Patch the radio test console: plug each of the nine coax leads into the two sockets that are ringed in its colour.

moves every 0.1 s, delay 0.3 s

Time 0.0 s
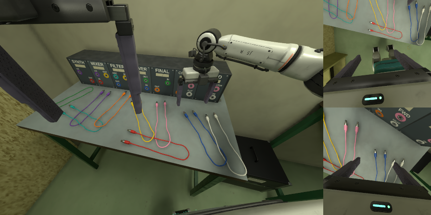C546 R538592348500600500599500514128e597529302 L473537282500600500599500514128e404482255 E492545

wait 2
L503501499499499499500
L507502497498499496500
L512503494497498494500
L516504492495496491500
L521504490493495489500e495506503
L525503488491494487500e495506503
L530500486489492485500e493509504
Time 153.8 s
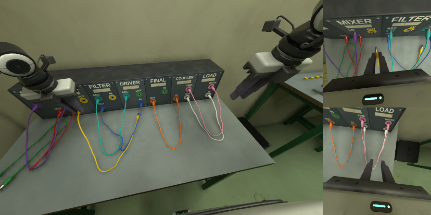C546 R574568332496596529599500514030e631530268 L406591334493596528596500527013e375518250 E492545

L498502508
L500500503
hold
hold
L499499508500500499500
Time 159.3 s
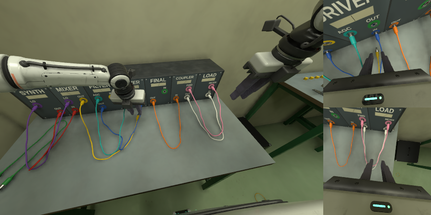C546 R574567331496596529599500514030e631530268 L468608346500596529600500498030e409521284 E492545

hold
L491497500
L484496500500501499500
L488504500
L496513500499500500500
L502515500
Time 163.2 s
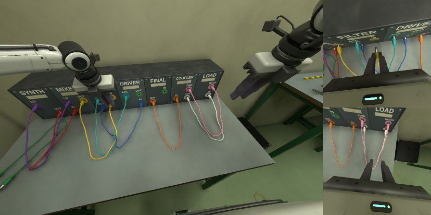C546 R574568332496596529599500514030e631530268 L437593347495596529598500518013e393516272 E492545

hold
L498499508
L496499516
L497500518
L498500517
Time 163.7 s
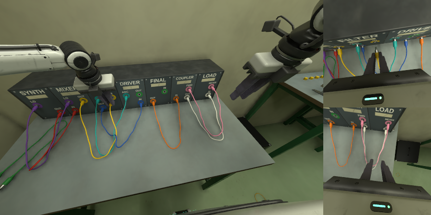C546 R574568332496596529599500514030e631530268 L437593348495596529598500519013e393516272 E492545

L497499517
L496499520
L496499519503500501500
L497499514
L498499506
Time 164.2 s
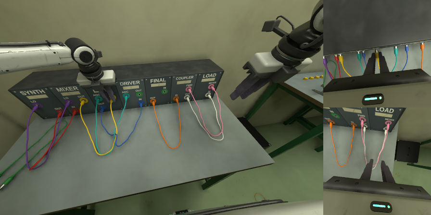C545 R574567332496596529599500514030e631530268 L436593356495597525598500518013e398519278 E492545

L499499499
L500499497e494495494
Le498495497
L500498498
hold
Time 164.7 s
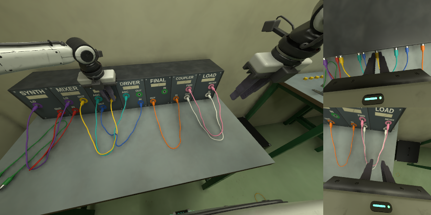C546 R574568331496596529599500514030e631530268 L435594356494596528598500518013e397518276 E492545

L500499499
hold
hold
hold
L500500500
hold
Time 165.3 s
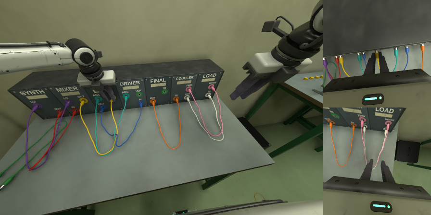C546 R574568331496596529599500514030e631530268 L436594356494596529598500518013e397518276 E492545

hold
hold
L500500500500500500517
hold
hold
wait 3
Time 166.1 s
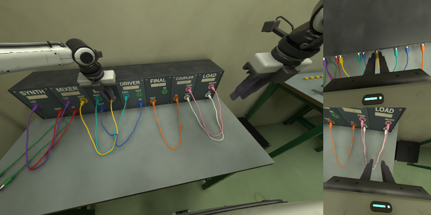C546 R574568332496596529599500514030e631530268 L436594357494596529598500518025e397518276 E492545

hold
L500493494
L500484485500498500500
L497479474500490500500
L492481464500479500500
L486489458500472500500e486485480
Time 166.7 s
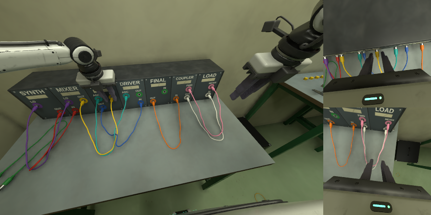C546 R574568331496596529599500514030e631530268 L436592354494596529598500519030e397517275 E492545

L480500456499470500500e486488480
L475506458499470500500
L470507461499470500500
L466506464499470500500
L463505466499470500500
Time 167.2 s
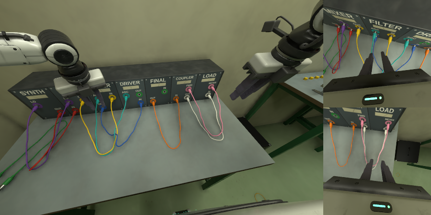C546 R574568332496596529599500514030e631530268 L429586334483596524581500559030e389510266 E492545

L462504468500470500500
L461503469500471500500e484504475
L460502470499471500500
L460501472499470500500
L460501473499470500500
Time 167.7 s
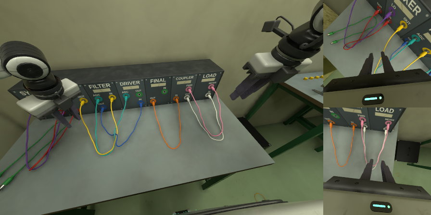C546 R574568332496596529599500514030e631530268 L409589314473596511535499594030e379512253 E492545

L460501473499471501500
L460501473500471501500
L459501474500470501500e490512474
L459502474499470500500e492511476
L461503475499471500500e493513477
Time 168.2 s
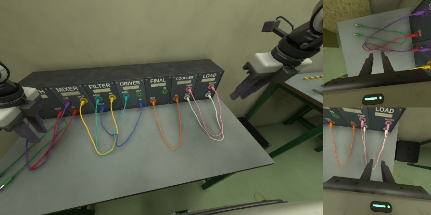C546 R574568332496596529599500515030e631530268 L385589297472596493474499596030e369519235 E492545

L462506475500471501500
L462510475500471501500
L463515476499471501500
L465520478499471501500
L472524482500473501500
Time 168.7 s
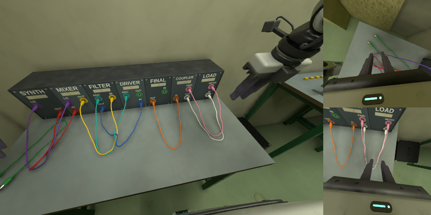C546 R574568332496596529599500514030e631530268 L365592284480596480429500571030e366526225 E492545

L481528487500476501500
L490526493500482500500
L496521498500489500500
L498513500500494501500
hold
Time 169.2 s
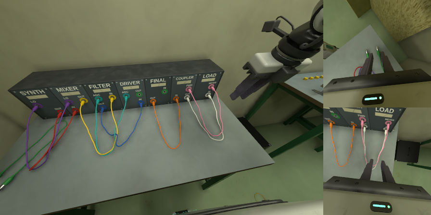C546 R574568332496596529599500514030e631530268 L350605274493596472404500526030e365532219 E492545

L500500500
hold
hold
L500507500
L499517499501500500500e499507499
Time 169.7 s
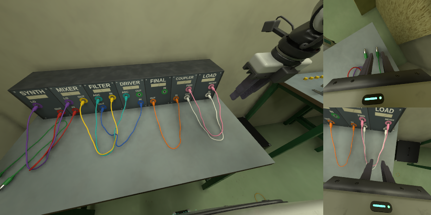C546 R574568332496596529599500514030e631530268 L349609274494596471402500519030e365533220 E492545

L499521499e499507500
L499518500e499505502
L500510501
L500504500
hold
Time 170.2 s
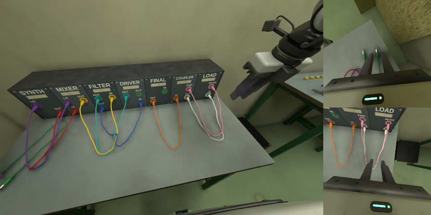C546 R574567332496596529599500515030e631530268 L349616273495596472402500519030e365535220 E492545

hold
L500500500500500500470
hold
hold
hold
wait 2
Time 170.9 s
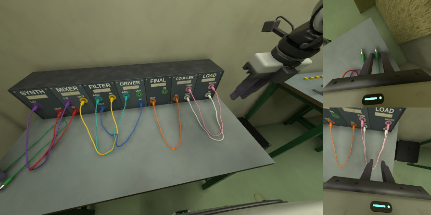C546 R574568332496596529599500514030e631530268 L349618273494596472402500519016e365535220 E492545

L500495501
L500478504501500499500
L499461507501500498500
L500450509502500497500
L501444511503502497500
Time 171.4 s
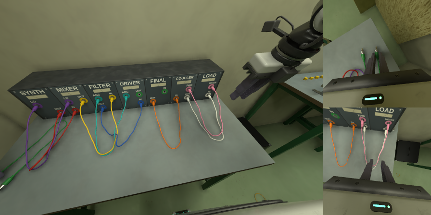C546 R574568332496596529599500514030e631530268 L349616274495596472402500519013e365535220 E492545

L501442512505510496500
L502442513506518496500
L504443513507521496500e502486503
L505444513508522496500e502483505
L506448512508520497500e504477502
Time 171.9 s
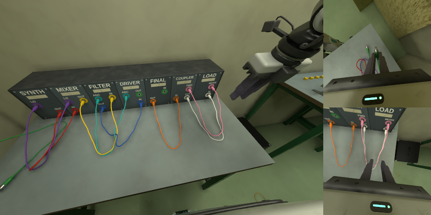C546 R574568332496596529599500514030e631530268 L349586280498598480404504529013e365532220 E492545

L507453511507518498500e505473503
L509451512507519499500e507471502
L512447513508520500500e509467502
L516445513508521501500e511467503
L520445513507522502500e514466504
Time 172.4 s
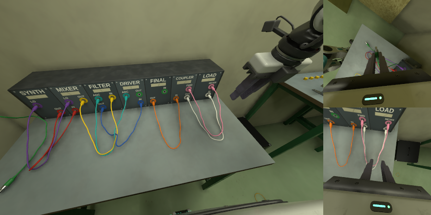C546 R574568332496596529599500514030e631530268 L352557286499600496423502564013e367521222 E492545

L524448513506521503500e516466504
L528450513506521504500e518467505
L535455512505521506500e518471505
L542461512504521506500e517475505
L547469511504521506500e515479504
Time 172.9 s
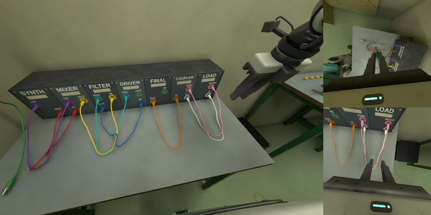C546 R574568332496596529599500514030e631530268 L365524294496599511459488591013e376499225 E492545

L552478509503522506500e512486505
L556487507502522506500e509491507
L558495506502522506500e508491507
L558500506502521506500e510490507
L558503506501521506500e513489509
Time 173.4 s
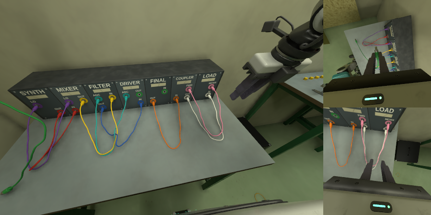C546 R574568332496596529599500514030e631530268 L389509300490597520497480598013e383489227 E492545

L558507506500522506500e515488511
L558511506499522506500e515489513
L556516506499522505500e515491515
L555521506499522505500e515493516
L552527506499523505500e515495518
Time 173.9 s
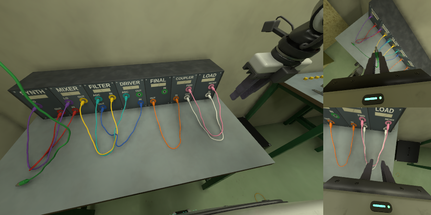C546 R574568331496596529599500514030e631530268 L421511303486595527540481590013e390483232 E492545

L549533506499523505500e513497520
L544539506498522504500e511501522
L539544506498522504500e510504523
L534548509498523503500e508508525
L530550512498523503500e507511527
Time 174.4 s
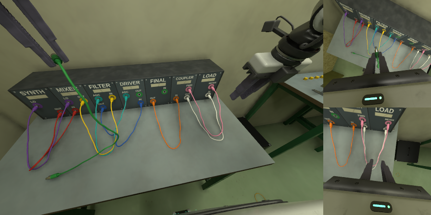C546 R574568332496596529599500514030e631530268 L452528307488595530578491561013e400479244 E492545

L525551517498522503500e508515530
L522550524499520502500e509518531
L517548530499514501500e512519532
L512546534499506501500e516519532
L509544538e518521531
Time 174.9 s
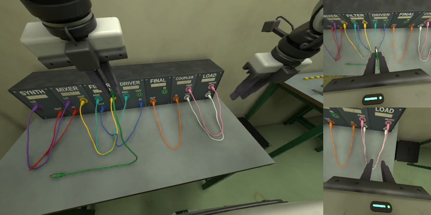C546 R574568332496596529599500514030e631530268 L467552313494595530596498527013e404483257 E492545

L506542542e518522528
L502540545500499500500
L500538547
L498533544
L496526537
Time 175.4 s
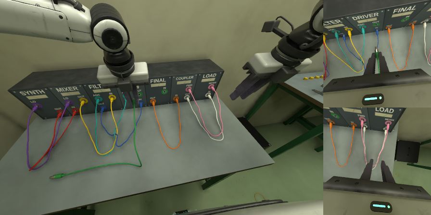C546 R574568332496596529599500514030e631530268 L473577333495596528598500518013e413494274 E492545

L496518529e510515510
L497512521
L498506513
L498503505
L498500501501500500500
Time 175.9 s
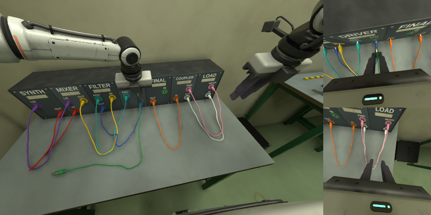C546 R574568331496596529599500514030e631530268 L473593353495596528598500518013e422508285 E492545

L499499500
hold
hold
L499500507
L497500515499500500500
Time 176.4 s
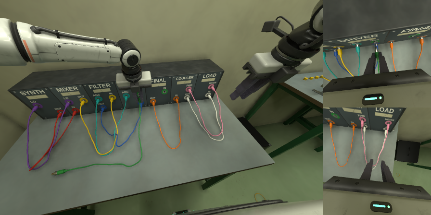C546 R574568332496596529599500514030e631530268 L472594355495596529598500518013e422510286 E492545

L497501517
L497500516
L497499517501500501500
L496499519
L497499517
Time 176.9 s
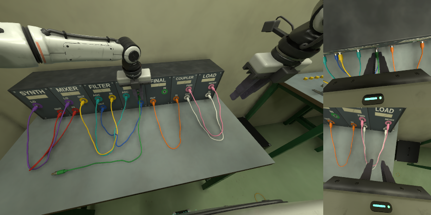C546 R574568332496596529599500514030e631530268 L471594361495596527598500518013e425513288 E492545

L497499514
L499499506
L500499499e491490495
L500499497e494491496
hold
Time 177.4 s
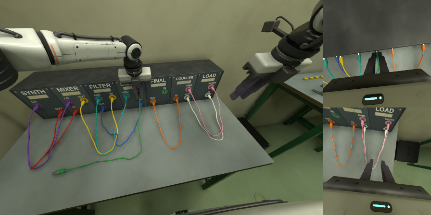C545 R574568332496596529599500514030e631530268 L471594363494597525598501519013e428516290 E492545

hold
hold
L500499499
hold
hold
hold
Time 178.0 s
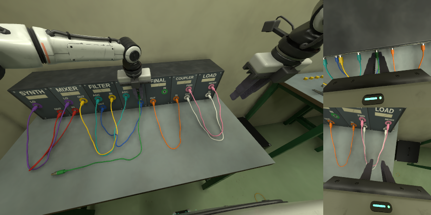C546 R574568331496596529599500514030e631530268 L471594362494596528598500518013e426513288 E492545

L500500500
hold
hold
hold
L500500500500500500517
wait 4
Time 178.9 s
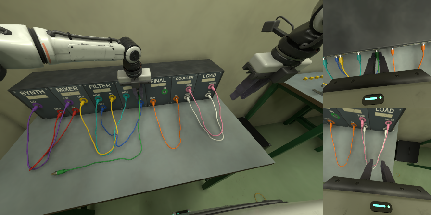C546 R574568332496596529599500514030e631530268 L471594363494596528598501518013e426514288 E492545

hold
hold
L501495491500499500500
L503489478500498500500
L502483466500493500500
L499479457500485500500e490471484
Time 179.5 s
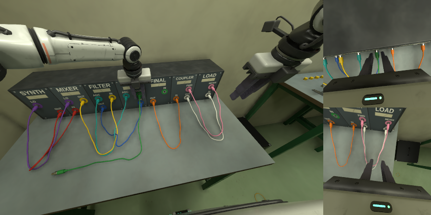C546 R574568332496596529599500514030e631530268 L471594363494596528598501518030e426514288 E492545

L493478453500481500500e489469481
L485479452499480500500e485472479
L473483458499479499500e479478478
L461488466499479500500e473484477
L453494473499479500500e470491477
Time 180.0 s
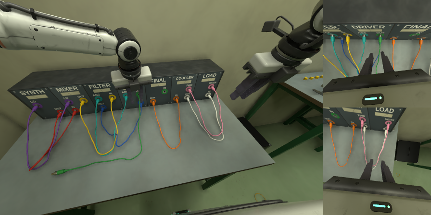C546 R574568332496596529599500514030e631530268 L470585344489595528593500537030e420501281 E492545

L449499477499479500500e469496477
L450501476499480500500e470498476
L453502471499480500500e471498474
L458503464499479500500e468506475
L462503460499479501500e465515476
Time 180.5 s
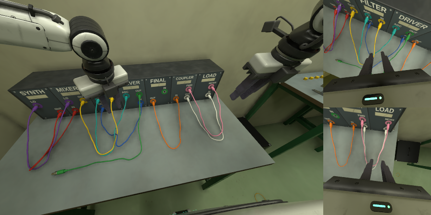C546 R574568332496596529599500514030e631530268 L449579325480596522572499570030e405493268 E492545

L465504457499480501500e465520474
L468504455500480501500e469517471
L471506453500480501500e470521470
L473510453499480500500e472526470
L473518456499479500500
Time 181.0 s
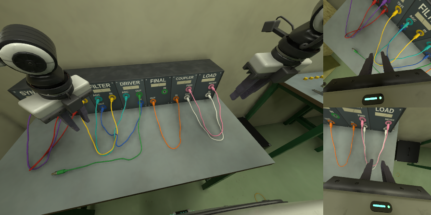C546 R574568331496596529599500515030e631530268 L427581305474596512540500592030e386498253 E492545

L474527462499479501500e477534474
L478537473499480501500e483535484
L482545486499480501500e490535497
L488543497499483501500e494528505
L493536504500487500500e499518509
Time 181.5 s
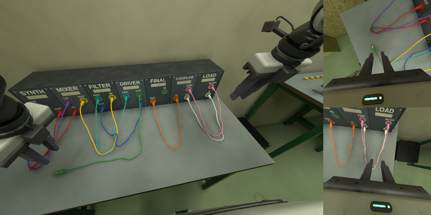C546 R574568332496596529599500515030e631530268 L412589281471596501501499600030e371514235 E492545

L498528505501492500500e502512511
L500524503e500512507
L500519501e501511505
L500515500
L501510500
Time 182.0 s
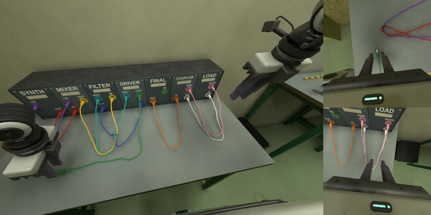C546 R574568332496596529599500514030e631530268 L406611278472596492473500596030e369527237 E492545

hold
hold
L500500500500500500470
hold
hold
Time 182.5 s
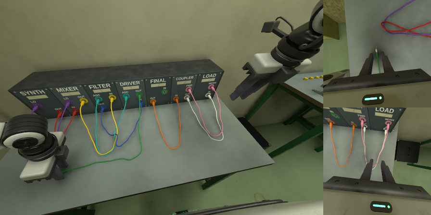C546 R574568332496596529599500514030e631530268 L406618278472596493473499596030e369530239 E492545

hold
hold
L500492500500501500500
L501481501
L503470503500508500500
L506463507499519500500
